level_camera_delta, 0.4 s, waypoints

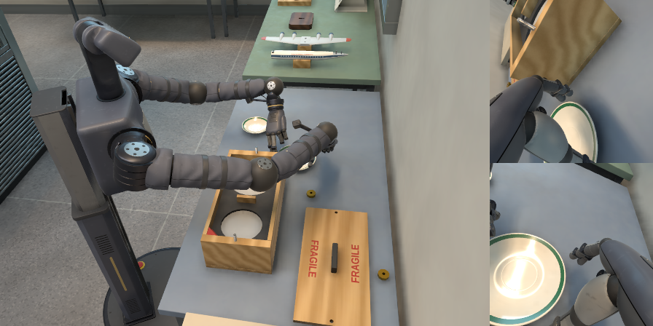R 188 1000 1176, -22 97 8, 42 2 91, 96, tips 15 -9 124, 24 103 125, 6 103 126, -10 40 66, -21 39 59. L 56 997 1235, 24 97 -8, 26 2 97, 96, tips 15 8 124, 23 -103 125, 7 -103 125, -10 -40 66, -21 -39 59. Base. Camera 1054, -5 66 75, 100 7 0

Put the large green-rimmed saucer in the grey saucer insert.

R502504506501500499500t500500501i500500501m500500500r500500500l500500500 L501505499500503498500t500500501i500500500m500500501r500500499l500500500 B500500500
